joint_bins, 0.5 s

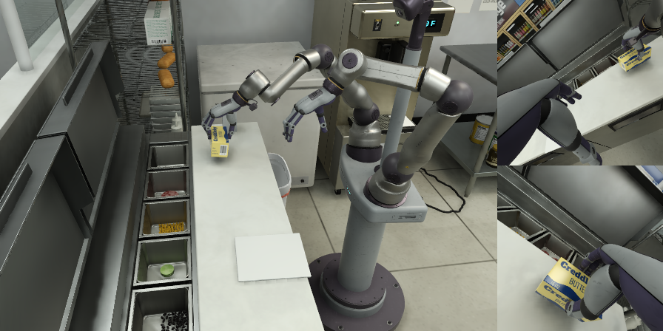R joints -32 44 82 -62 35 64, 661 28 219, 14 2 -99, 98 11 14, 58, tips 17 13 137, 26 88 138, 5 87 138, -15 88 133. L joints -31 -12 112 -45 65 51, 376 272 370, 0 0 -100, -98 -21 0, 106, tips 17 12 136, 28 -115 137, 6 -116 138, -18 -116 134. Camera 593 1391 1008, -3 -82 -56, -100 3 0

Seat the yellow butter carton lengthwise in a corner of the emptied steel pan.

155 161 66 129 105 96 105 128 128 128 128 128 128 128 128 128 128 128 128 128 128 128 128 128 128 255 128 128 128 128 128 128 128 128 128 128 128 128
